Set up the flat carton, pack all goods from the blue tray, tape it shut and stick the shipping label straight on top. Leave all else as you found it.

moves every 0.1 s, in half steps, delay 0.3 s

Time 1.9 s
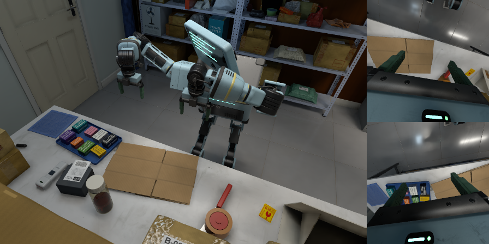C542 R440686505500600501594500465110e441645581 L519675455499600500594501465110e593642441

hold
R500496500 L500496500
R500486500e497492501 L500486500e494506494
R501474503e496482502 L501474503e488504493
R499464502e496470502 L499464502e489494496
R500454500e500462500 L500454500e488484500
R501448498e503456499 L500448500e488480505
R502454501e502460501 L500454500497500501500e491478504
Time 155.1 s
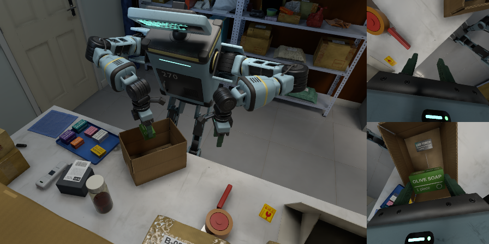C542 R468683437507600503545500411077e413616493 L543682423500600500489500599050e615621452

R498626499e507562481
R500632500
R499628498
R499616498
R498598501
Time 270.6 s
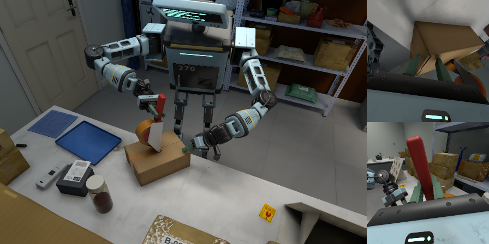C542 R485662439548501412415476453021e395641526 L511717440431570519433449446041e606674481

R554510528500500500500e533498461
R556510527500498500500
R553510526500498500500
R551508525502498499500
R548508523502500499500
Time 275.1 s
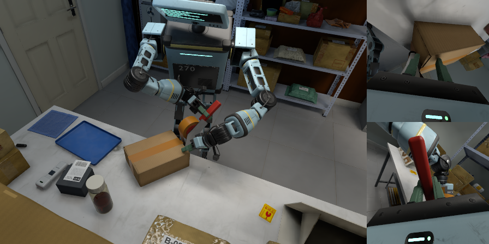C542 R540690469549502413445423468022e450651491 L510717440431570519433449446041e606674481

R512498504498502505500
R531494515499502503500
R539490520500500500500
R533484516501500496500
R513466506504500492500
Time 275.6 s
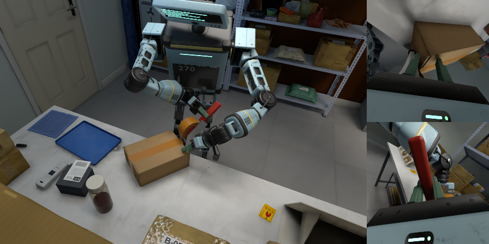C542 R541691470548502413446422468022e452652491 L510717440431570519433449446041e606674481

R494446496505500490500
R483436487506500487500e466460499
R481434488506500485500e465460502
R481434488506500487500e463462504
R481436488506500487500e463464504
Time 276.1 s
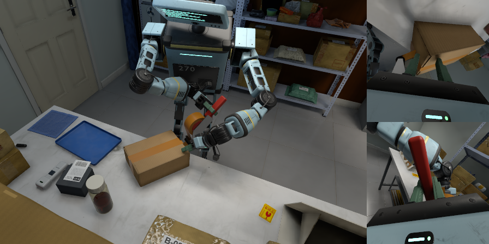C542 R546684473548502412441427466022e455652490 L510717440431570519433449446041e606674481

R480434486506500487500e462466507
R481434488506500487500e465468508
R481432488506500487500e463464509
R482438489506500487500e467470509
R489460491e481480507
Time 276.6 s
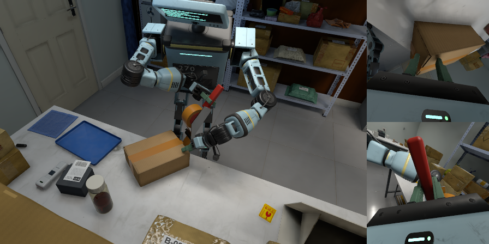C542 R541665469548502412431440461021e444641492 L510717440431570519433449446041e606674481

R496486495499500498500e492492503
Re500498500
hold
R497496499497498503500
R495478498489490504500
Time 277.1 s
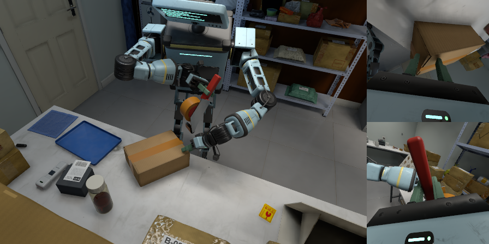C542 R538654467548502413426447458021e439637493 L510717440431570519433449446041e606674481

R493460498479480507500
R490444501469470513500
R487434505462466519500
R484440510458466525500e428448548
R484450514457468530500e435454550
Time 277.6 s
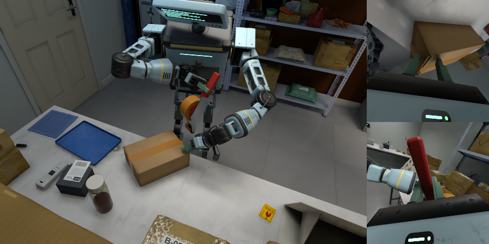C542 R537650467555496417430442457021e434634495 L510717440431570519433449446041e606674481

R481466517459472533500e441460550
R477480519460474537500e448462552
R472494516461476541500
R466508512463480545500
R458516508464482548500
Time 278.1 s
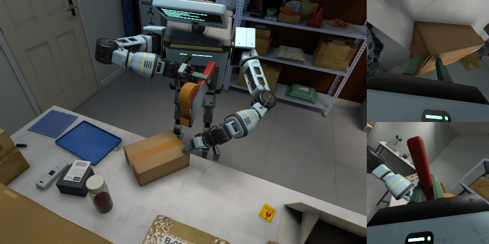C542 R533636471580485441459415466021e416622508 L510717440431570519433449446042e606674481

R453524506468484549500 L503514503
R443530501469486551500 L515498501
R435536497469488551500 L526478495501500496500
R427540491472490552500 L518450492498500505500
R420542490475492555500 L495428493493502515500
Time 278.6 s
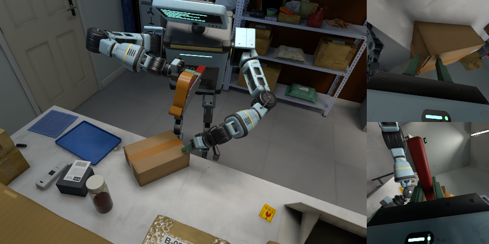C542 R524639474592505461502400492021e403617522 L510717440431570519433449446041e606675481

R408542485477496557500 L460420499486502528500
R399542482481500555500 L425416503481500538497
R391540479485502556500 L405412507480498547500
R387538480487504555500e481504538 L400402505482494553500
R383534481491508554500e478518535 L404394504486488558500
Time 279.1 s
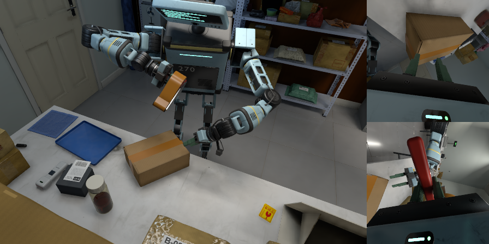C542 R504650472584541464549414517021e394617535 L510703439424563516439439449040e610672481

R382528484495510553500 L413384499489484561500
R382524488496512550500e485516529 L427384491494480561500
R381514493496512548500e486516528 L439378483498474562500
R379510498499514547500e488512527 L454384476504468560500
R379504500501514544500e490512525 L469394466510464558500
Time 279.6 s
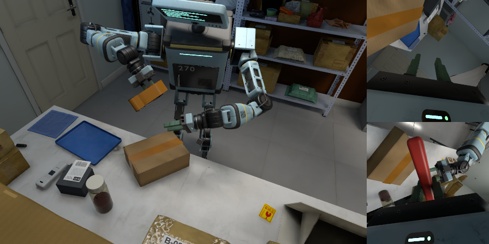C542 R473660467553573457584450520021e389619545 L485676440402522503479412457037e601680483

R380500503502516542500e491510524 L485410457514458552500
R390496506503516539500e492510520 L492430452516456545497
R432494505500510525500 L493462462512462528500e499454473
R477496502 L494490470506466511500e515430459
L498508469504466499500
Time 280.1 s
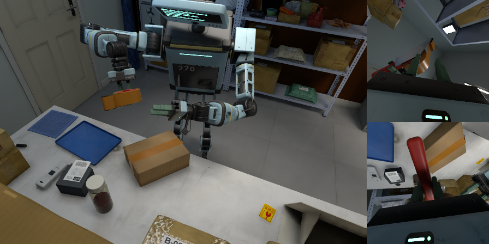C542 R440663467513588454599490509021e385622552 L474647432408471473539419457037e586689487

L491522474498464488500
L481534477488458470500
R502498499497500497500 L485548480484452459500
L497548478485450457497
L515554476492446458497e468474494
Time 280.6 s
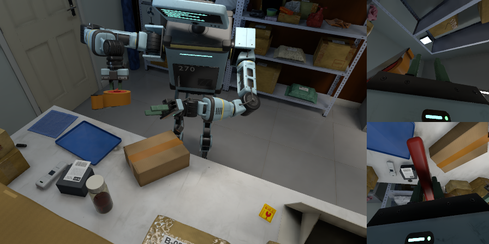C542 R431662467500589455600502504021e385623553 L472645423427466441558423473034e584672479

L534556476498442465500e465490502
L552564480507438472500e465510510
L566574483517438477500e463524515
L575586491525438481500e468530517
R500496500497500499500 L585588500530438481500e470532519
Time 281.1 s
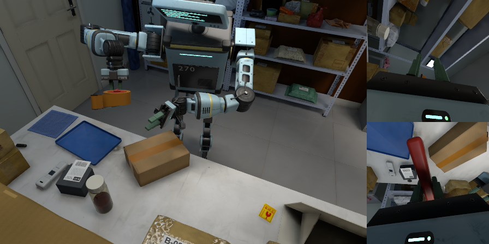C542 R431663467501589455600501504021e385623554 L473657418450481416533406501031e577667477

L589592512535440479500e475532519
L592592521539444478500e477530519
L580578523533454480500
L557556518524466485500
L534532512514480493500
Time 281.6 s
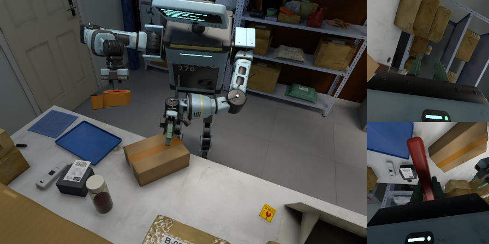C542 R431662467501589455600501504021e385623554 L493680416501509400514401491031e570674482

hold
L503502501
hold
hold
hold
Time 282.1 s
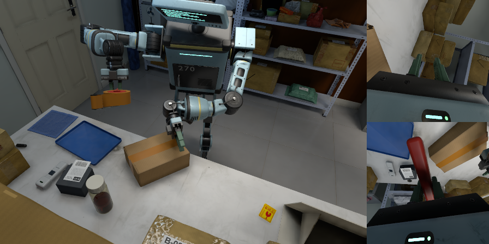C542 R431662467501589455600501504021e385623554 L506692420528526408507403475031e567678484

hold
R500498500
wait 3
B501499497
B503494490
R499498498 B507487481
B510481472
B512476463
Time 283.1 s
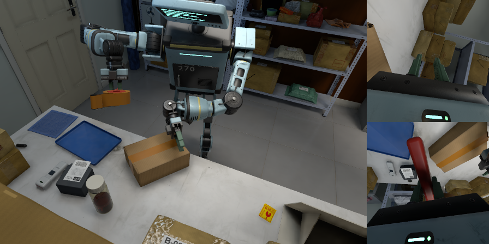C542 R430662468501589455600501504021e385623554 L505692420528526408507403475031e567678484

B514471456
B516467450
B517465447
B517464445
B517464444
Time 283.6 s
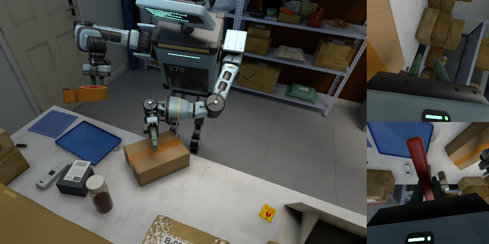C542 R404662477495589455600501491021e371623567 L472692420516526405504403474031e545678477

B517465446
B516467450
B514470455
B512475461
B510480469
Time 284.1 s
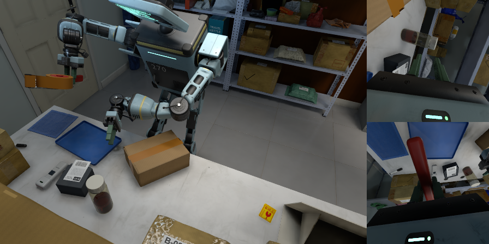C542 R362663501486589457595501469021e349623598 L416693431495526404498403474031e495678470

L503498500500500500500 B507486479
L504500499 B504493488
hold
hold
hold
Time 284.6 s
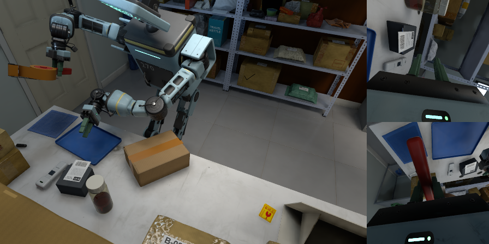C542 R344663515481589459592500460021e342623613 L391693440485526405495403474031e475678471

hold
hold
L497548492
L497596480
L497618477
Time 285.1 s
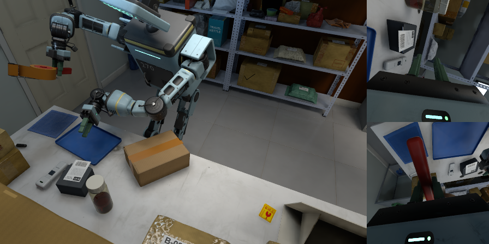C542 R345663515481589459591501460021e342623613 L391693440485526405495403474031e474678471

L494606477
L493580468500502503500
L493550459
L494526458
L494514466
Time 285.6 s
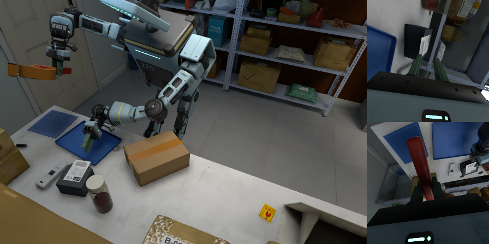C542 R345663515481589459591501460021e342623613 L390716435485526405495403474031e474686477

L494506469
L497506472501500499494
L498504482
L499500496500500500500
L499498501500500500494
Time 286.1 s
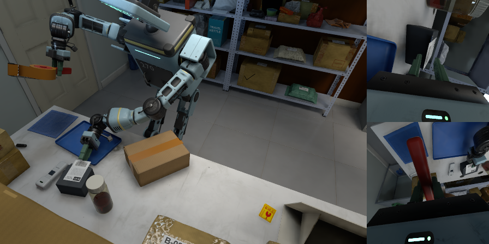C542 R345663515481589459591501460021e342623613 L388722424484526405496403474031e472686480

hold
L500500500500500500494
hold
L500500500500500500496
hold
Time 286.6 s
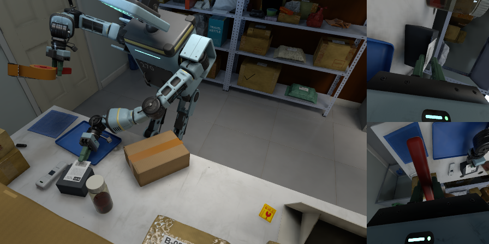C542 R345663515481589459591501460021e342623613 L388722423484526405496404474014e471685480

L501500501500500500497
hold
L503500500500500500497
hold
L501506501
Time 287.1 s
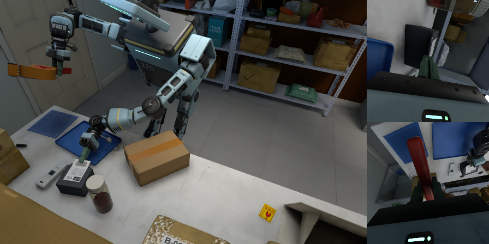C542 R345663515481589459591501460021e342623613 L388722423484526405496403474002e470685480

hold
L501506501501500499500
hold
hold
L503498506499500499500
